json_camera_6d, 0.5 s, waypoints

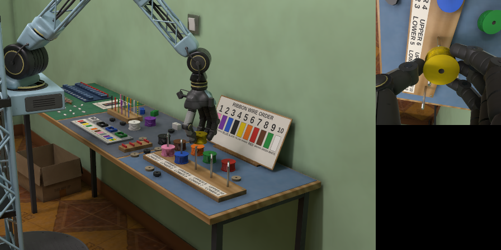R 41 37 2041, 0 95 31, 68 -23 69, 47, tips 0 -32 175, 30 26 177, 0 38 179, -30 24 176. Base. Camera 821, 1 -95 -31
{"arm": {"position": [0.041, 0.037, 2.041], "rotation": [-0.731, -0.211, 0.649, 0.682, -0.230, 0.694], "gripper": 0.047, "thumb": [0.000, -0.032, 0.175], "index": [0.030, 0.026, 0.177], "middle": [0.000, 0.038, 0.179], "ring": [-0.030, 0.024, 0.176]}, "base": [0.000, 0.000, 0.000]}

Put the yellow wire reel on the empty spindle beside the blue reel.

{"arm": {"position": [0.029, 0.057, 2.055], "rotation": [-0.731, -0.205, 0.651, 0.682, -0.236, 0.692], "gripper": 0.032, "thumb": [0.000, -0.020, 0.172], "index": [0.030, 0.024, 0.177], "middle": [0.000, 0.020, 0.175], "ring": [-0.030, 0.024, 0.176]}, "base": [0.000, 0.000, 0.000]}
